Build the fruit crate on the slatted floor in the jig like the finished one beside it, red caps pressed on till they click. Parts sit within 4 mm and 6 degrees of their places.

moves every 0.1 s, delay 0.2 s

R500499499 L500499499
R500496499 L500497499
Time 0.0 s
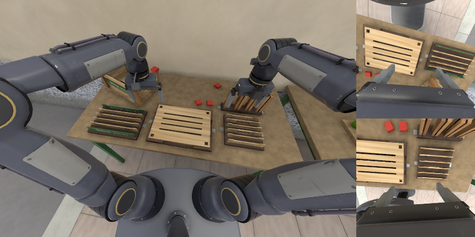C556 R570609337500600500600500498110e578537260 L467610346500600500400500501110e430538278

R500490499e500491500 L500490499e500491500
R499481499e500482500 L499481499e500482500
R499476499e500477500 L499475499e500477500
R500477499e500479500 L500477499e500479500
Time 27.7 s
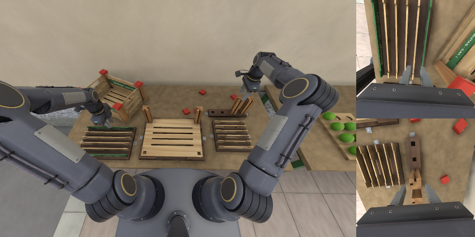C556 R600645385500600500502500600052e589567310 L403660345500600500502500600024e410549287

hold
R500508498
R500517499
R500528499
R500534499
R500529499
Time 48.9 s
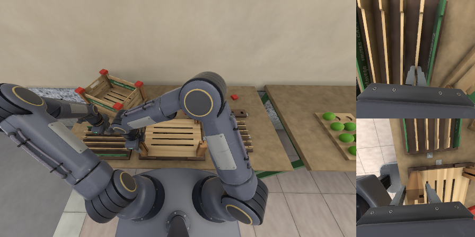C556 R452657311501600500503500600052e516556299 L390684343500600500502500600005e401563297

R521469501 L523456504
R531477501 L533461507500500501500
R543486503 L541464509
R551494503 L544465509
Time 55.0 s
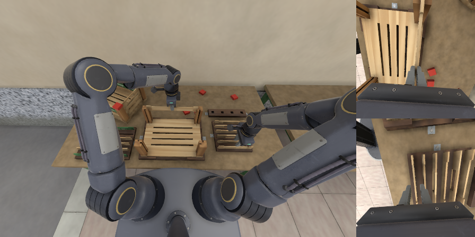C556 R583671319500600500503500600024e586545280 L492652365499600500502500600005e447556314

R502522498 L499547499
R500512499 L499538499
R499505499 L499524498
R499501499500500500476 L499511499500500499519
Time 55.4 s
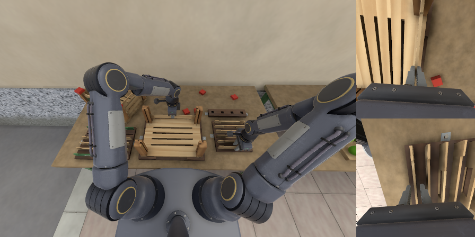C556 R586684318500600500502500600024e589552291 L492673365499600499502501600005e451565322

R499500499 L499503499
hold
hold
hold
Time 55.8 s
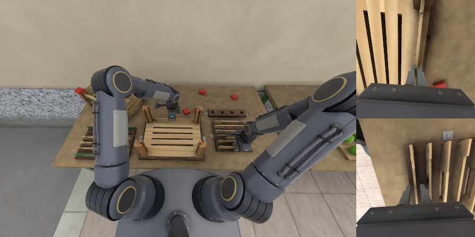C556 R586686318499600500503500600024e589553293 L492680365500600499502501600005e451568324

hold
hold
hold
R500492500 L499492499
R499484500 L499483499
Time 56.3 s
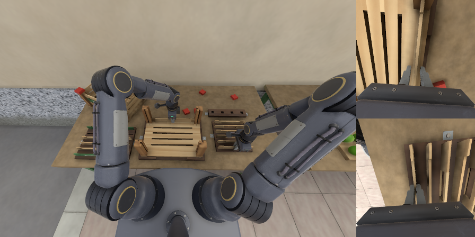C556 R586686318500600500503500600004e589553293 L492680365500600499502501600024e452568324

R495471499500501500500 L499469498
R490462500500503500500 L496460497
R479460502500508499500 L486462492
R467465504500512499500 L475472486
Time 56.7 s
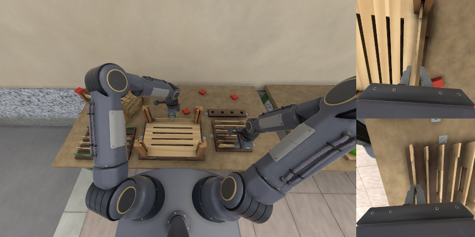C556 R585677318500600500503500600004e588549287 L492671365500600499502501600024e450565322

R458470505500514499500 L463486481
R454472506500516500500 L455495477
R452473506500517500500 L450499474
R453474506500517500500 L451499474
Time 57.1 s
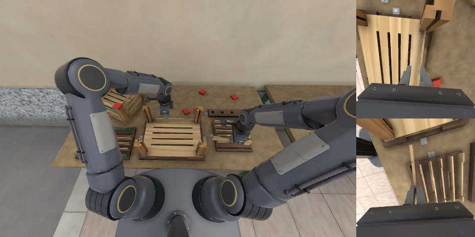C556 R571663320501600500521500598004e582541276 L480661359500600500502500600024e442556313

R454474506499517500500 L452499474
R453473506499517500500 L452499473
R453473506500517500500 L452499473
R454474506500517500500 L452499474
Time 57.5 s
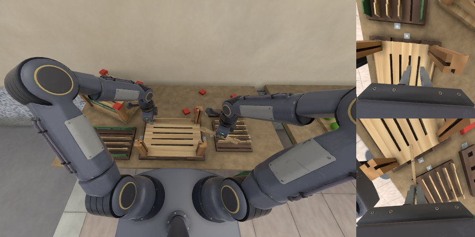C556 R552652324501600499545500589004e576539274 L460661348500600500502500600024e429550303

R452476506500517500500 L451499474
R452480506500517500500 L452499474
R451485507500517500500 L452499474
R449489507499517500500 L451499473
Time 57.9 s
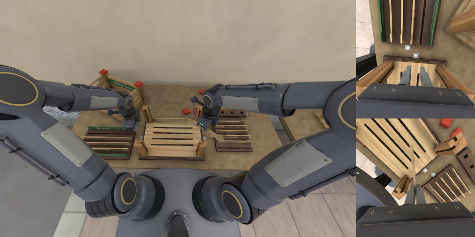C556 R532641327502600499565500576004e571538276 L440661338500600500502500600024e420546290

R448494507499517500500 L452499474
R447497507500517500500 L453498474
R447499507500517500500 L454498475
R447500506500517500500 L458499477
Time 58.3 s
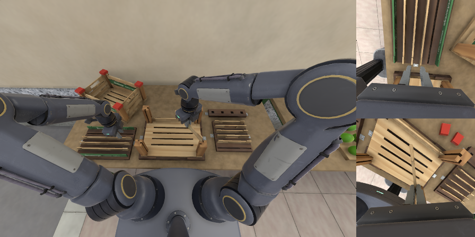C556 R510638330502600497582500557004e560538285 L419661327500600500502500600024e415543278

R448500507500516500500 L468499483
R448500507500517501500 L480499488
R447500507500517501500 L491499493
R448499507500517500500
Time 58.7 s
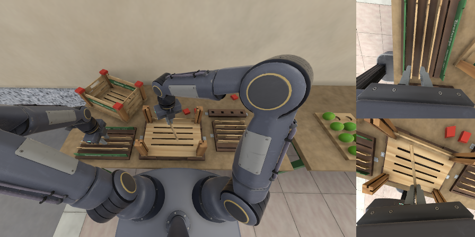C556 R487638333502600496593500536004e544542292 L403661319500600500502500600024e414542271

R449499507500516500500
R451500506500516501500
R459502505500513501500
R468503504500510500500
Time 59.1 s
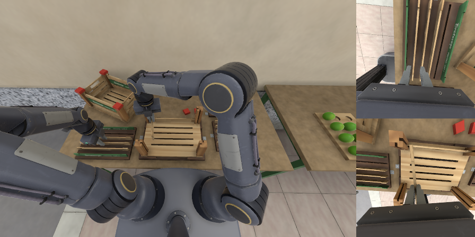C556 R465638337501600495599500512004e526549297 L402661318500600500502500600024e414542270

R480505502500507500500
R489506501
R496505500
R500503499500501501500
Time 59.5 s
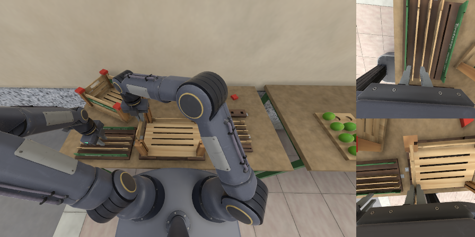C556 R453639339501600495600499498004e515556299 L402661318500600500502500600024e414542270

R501501499
hold
hold
hold
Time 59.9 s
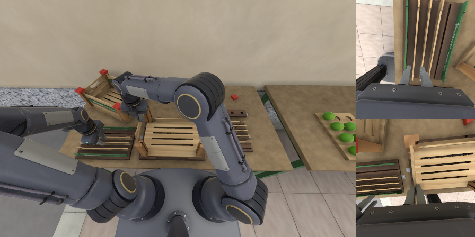C556 R452641339500600495600500497004e513557299 L402661318500600500502500600024e414542270

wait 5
R503499499 L502499500
hold
hold
hold
hold
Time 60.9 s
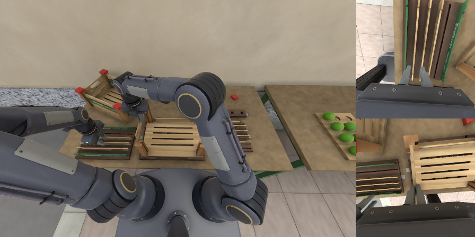C556 R453641339500600494600500497004e514557299 L402661318500600500502500600024e414542270

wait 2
R501501498
R500502498
R500504499
R501504500
R502504501
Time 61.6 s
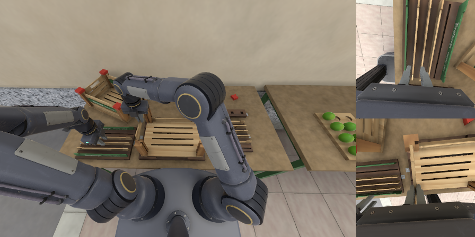C556 R452642339500600494600500497004e514557300 L402661318500600500502500600024e414542270

R502503501
R501503500502500500500
R501502499504500500500
R501502498504500500500
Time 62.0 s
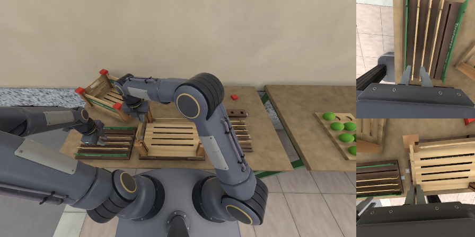C556 R453644339500600495600500497004e513558300 L402661318500600500502500600024e414542270

R501502497503500500500
L501499499
R501500498
hold
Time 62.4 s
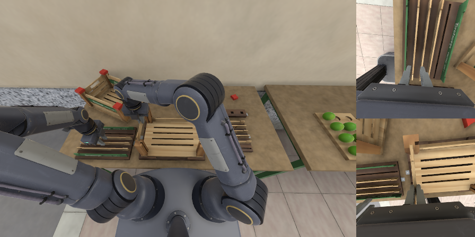C556 R453645339500600500600500498004e513556298 L402661318500600500502500600024e414542270

hold
R501507499 L497503498
R501516499 L492509497
R501531500 L483519497
R501542499 L477527497
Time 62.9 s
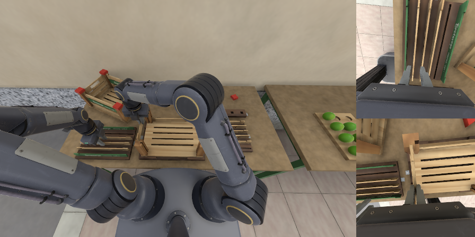C556 R453647339500600500600500497004e512557298 L401662318500600500502500600024e414542270

R501550499 L477533496
R501551499 L481535496
R501546499 L489533497
R501539499 L495529498
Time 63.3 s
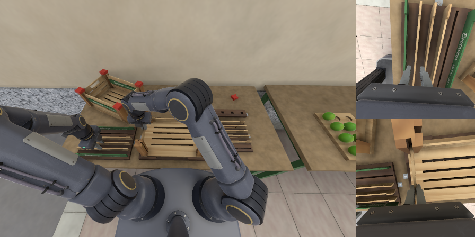C556 R453665339500600499600500497004e508563302 L392674317500600499502501600024e408547277

R501524499 L499519499
R501511499500500500519 L501511499501500500476
R501502499 L501505500
R501501499500500500500 L501502499
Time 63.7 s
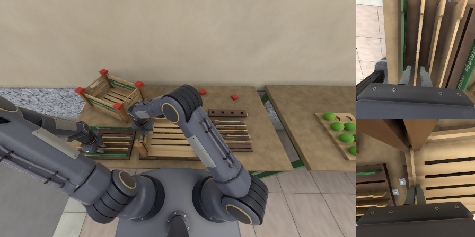C556 R453679339500600500600500497005e504571305 L390685316500600499502501600024e402555285

hold
R501499499
hold
hold
